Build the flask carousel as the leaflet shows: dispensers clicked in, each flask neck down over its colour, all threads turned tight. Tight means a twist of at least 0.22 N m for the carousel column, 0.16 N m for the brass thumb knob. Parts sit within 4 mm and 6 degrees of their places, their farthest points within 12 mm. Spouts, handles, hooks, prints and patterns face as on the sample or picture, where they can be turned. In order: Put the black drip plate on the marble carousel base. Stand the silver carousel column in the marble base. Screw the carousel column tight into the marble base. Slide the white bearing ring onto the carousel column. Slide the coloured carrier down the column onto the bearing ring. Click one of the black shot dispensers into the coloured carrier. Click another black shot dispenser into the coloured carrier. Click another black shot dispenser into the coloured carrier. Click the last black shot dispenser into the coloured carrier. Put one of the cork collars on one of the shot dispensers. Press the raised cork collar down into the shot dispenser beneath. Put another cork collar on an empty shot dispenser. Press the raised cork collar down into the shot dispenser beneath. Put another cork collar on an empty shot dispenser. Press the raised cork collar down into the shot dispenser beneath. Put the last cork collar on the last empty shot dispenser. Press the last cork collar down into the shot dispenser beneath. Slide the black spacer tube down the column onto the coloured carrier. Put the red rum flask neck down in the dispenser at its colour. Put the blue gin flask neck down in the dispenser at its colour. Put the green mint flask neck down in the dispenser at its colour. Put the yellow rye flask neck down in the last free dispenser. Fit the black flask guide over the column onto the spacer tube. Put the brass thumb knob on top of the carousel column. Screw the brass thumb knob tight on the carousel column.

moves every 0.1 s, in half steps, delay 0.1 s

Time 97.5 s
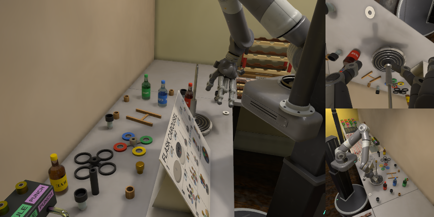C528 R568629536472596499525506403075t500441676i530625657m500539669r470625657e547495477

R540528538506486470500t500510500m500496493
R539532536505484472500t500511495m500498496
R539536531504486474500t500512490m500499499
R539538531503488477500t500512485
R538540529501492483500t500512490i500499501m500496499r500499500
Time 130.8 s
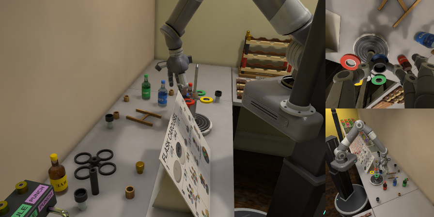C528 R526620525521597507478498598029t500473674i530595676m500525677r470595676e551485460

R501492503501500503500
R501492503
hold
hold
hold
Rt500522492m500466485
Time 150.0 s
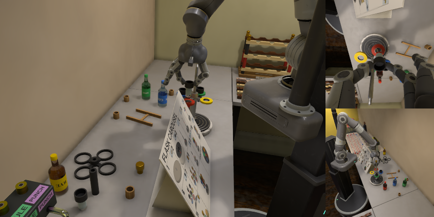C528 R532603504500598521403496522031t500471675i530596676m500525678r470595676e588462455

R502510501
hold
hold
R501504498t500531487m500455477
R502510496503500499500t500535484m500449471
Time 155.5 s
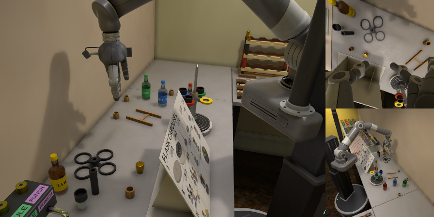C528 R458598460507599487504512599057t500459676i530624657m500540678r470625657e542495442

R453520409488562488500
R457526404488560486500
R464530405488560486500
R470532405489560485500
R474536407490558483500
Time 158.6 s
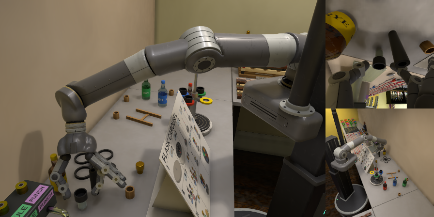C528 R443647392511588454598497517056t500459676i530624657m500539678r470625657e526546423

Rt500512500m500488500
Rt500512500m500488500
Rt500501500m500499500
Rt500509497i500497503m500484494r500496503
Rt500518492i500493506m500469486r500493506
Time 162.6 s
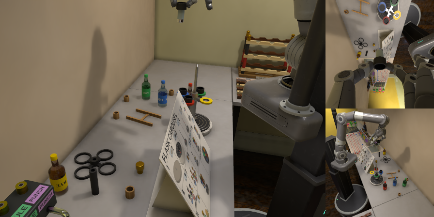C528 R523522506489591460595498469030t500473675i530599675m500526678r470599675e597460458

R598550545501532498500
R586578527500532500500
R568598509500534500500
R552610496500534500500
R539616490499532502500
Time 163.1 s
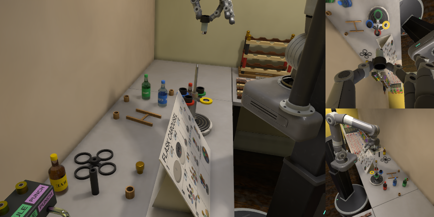C528 R545538514477591464582498443030t500473675i530599675m500526678r470599675e615457459

R529618488497532503500
R522620488497534503500
R518620488497530501500
R514620488497524501500
R508616492499518502500e398510512
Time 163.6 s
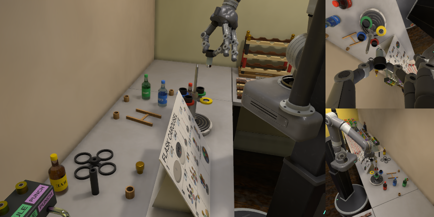C528 R552572511465589470561497421030t500473675i530599675m500526678r470599675e617457459

R504608495e378520518
R503592499503502499500e386528524
R503572503
R502552501
R500536500
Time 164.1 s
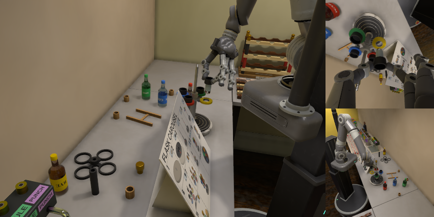C528 R554601509462588472554496416030t500473675i530599675m500526678r470599675e585464466

R498524499
hold
hold
hold
hold
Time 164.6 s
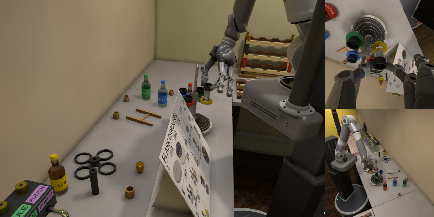C528 R554605509462588472554497416030t500473675i530599675m500526678r470599675e582466468

R499506502497500501500t500530488m500454476r500501499
R499512502496500500500t500534484m500448470
R498518504t500535484m500447469r500500499
R499524502t500535483m500447468r500498501
R500530500r500497501
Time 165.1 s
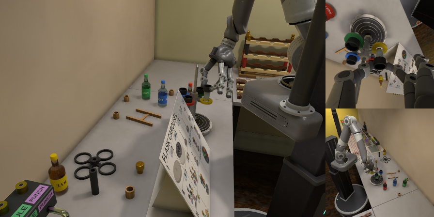C528 R553608510462588471554495416029t500473675i530599675m500526678r470599675e577469471

R502534501r500496502
R502534501
R500530500
R500522500
R500516500501500503500
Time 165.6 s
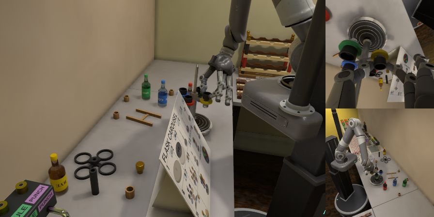C528 R553617510462588470554495416029t500473675i530599675m500526678r470595677e570474477

R500516500
R500516500
R500518500502500501500
R500524500
R500526500
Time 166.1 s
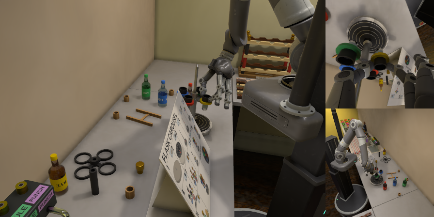C528 R553620510460587471554497416029t500474674i530599675m500527677r470594677e569476479

R500528500500500500500
hold
hold
R501516498500500496500
R501506498
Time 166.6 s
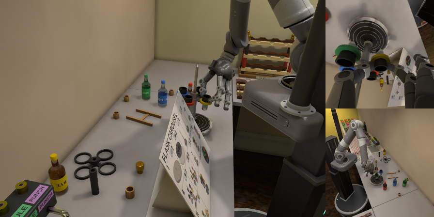C528 R553621510459587472554498416029t500475674i530599675m500528677r470594677e568477480

R501498498498500495500
R501492498
R501492498499500497500
hold
Rt500534484m500446470
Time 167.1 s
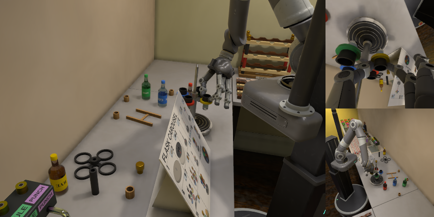C528 R553619510462588471554495416029t500474674i530599675m500527677r470594677e569475478

hold
Rt500527489m500457480
Rt500509497m500484495
R502498501500498500500t500499500m500501500
Rt500498500m500502500
R500498500t500498500m500503500
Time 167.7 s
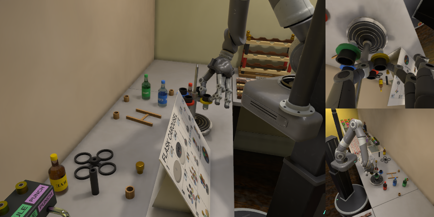C528 R553619510462588470554495416034t500471675i530599675m500529678r470594677e569475478

R502488501t500497500m500503500
R506476502500502500500t500492500i500512492m500506500r500515492
R508466506t500492501i500515491m500505500r500520488
R508462512i500516490m500503500r500521487
R495466533i500514490r500516489
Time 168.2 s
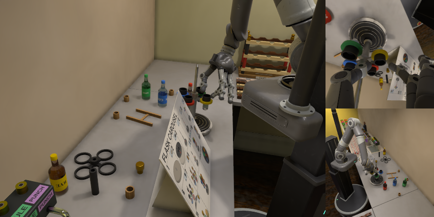C528 R555613511462588471554495416047t500465675i530612668m500535678r470609668e573472476

R482476553501500498500i500508494r500511492
R470486576502502494500i500505496r500506495
R465488596505504493500i500505496r500503497e455534525
R461492605506504492500
R460496607506504492500r500502498
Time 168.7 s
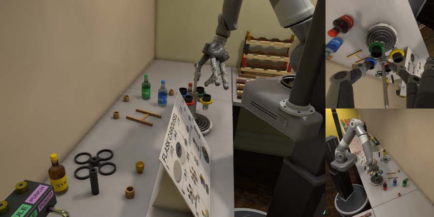C528 R547607534466590474552495415049t500463676i530623658m500535678r470622660e567477480

R459498609506506492500r500504496
R458500610508506490500
R459504609508506490500
R460508607508506492500
R463514610508506492500
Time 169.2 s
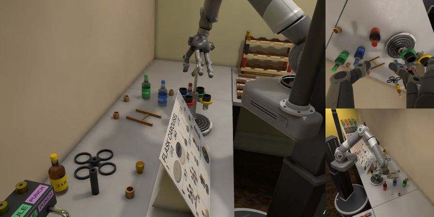C528 R537608561473594479547494412049t500463676i530624657m500535678r470622660e558489490

R463518610508506490500
R464526608510506491500
R464534606509506493500
R467546601507506494500
R470560594506504496500
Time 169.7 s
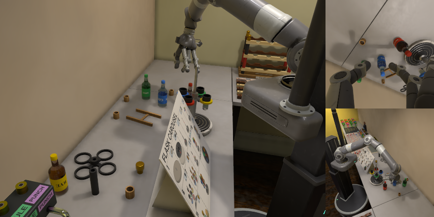C528 R527615591482597486542495410049t500463676i530624657m500535678r470622660e552511507

R472578577
R477592560
R484592539
R490580520
R493556506
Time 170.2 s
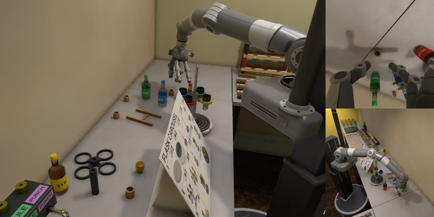C528 R520639608483598487542495409049t500463676i530624657m500535678r470622660e558543526

R495534502
R497516501
R500504500502502501500
hold
hold
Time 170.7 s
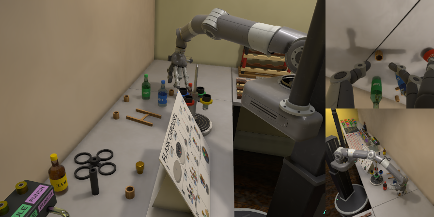C528 R520644608483598488541496409049t500463676i530624657m500535678r470622660e558546526

R499512502
R497526501
R498536499502498501500
R497542497
R497536497
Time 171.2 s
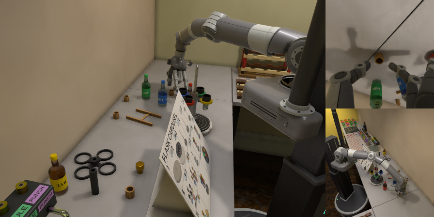C528 R519650608482598489541497409049t500463676i530624657m500535678r470622660e558549526

R498528499
R498514499
hold
hold
hold
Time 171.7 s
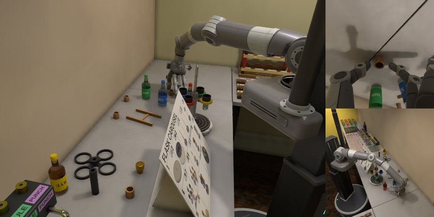C528 R519655607482598489542497409049t500463676i530624657m500535678r470622660e558553527

Rt500504500m500496500r500503497
Rt500512500m500488500
Rm500488500
Rt500512500m500488500
Rt500512500m500488500
Rt500502499i500499500m500495498r500503497
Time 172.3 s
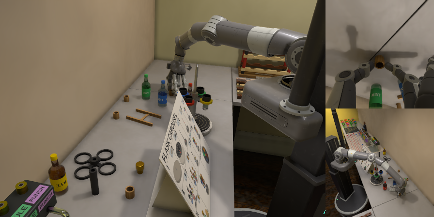C528 R519655608482598489542497409025t500475676i530624657m500524679r470621660e558553527

Rt500508496i500496504m500484493r500500499
Rt500515493i500493506m500473487r500496503
Rt500518493i500492506m500473488r500494505
Rt500520493i500492506m500473489r500495504
R500494500i500492506r500496503
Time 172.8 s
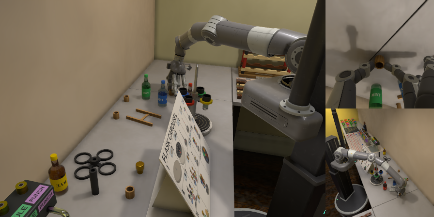C528 R519655607482598489542497409023t500475676i530616664m500521677r470613667e558553527

R500482500t500519493i500492505r500496502
R501466498i500492505m500474489r500497502
R497450497t500515494i500492505m500480491r500498501
R493428486500492500500i500492505r500495503e481454479
R490410472501480498500i500492505r500496503e476436468
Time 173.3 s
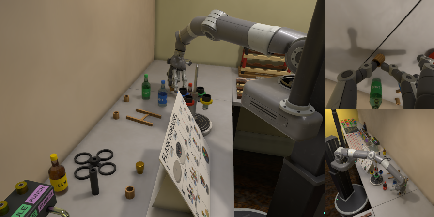C528 R518646607482598489542498409009t500480674i530605671m500512675r470608670e557547525

R494404456503466497500i500494503r500495503e474416459
R501402440504452495500r500498501e475404446
R512408425504444495500r500501499e477400436
R519418413502440496500i500498501r500500499
R528428406500438496500i500497501r500498501
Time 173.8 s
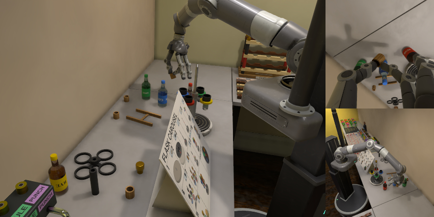C528 R519620591489599487575500433009t500480674i530597675m500512675r470604672e550523511

R536438402498440495500r500496502
R541446400498440495500r500495502
R545456397497440497500
R548462394495440496500r500496501
R553468394493440497500r500496502
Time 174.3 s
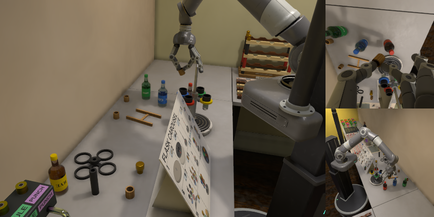C528 R531604561500599484600498491008t500480674i530594676m500512675r470597675e555491487

R554476397493444497500
R554484401493450497500
R550492410494464498500
R547500424496480498500
R536510446
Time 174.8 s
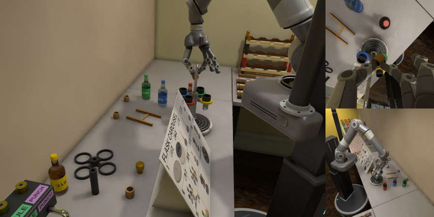C528 R545601535507598482596498529008t500480674i530594676m500512675r470594677e568474473

R519520469
R507528488
R502530496
R503522499
hold
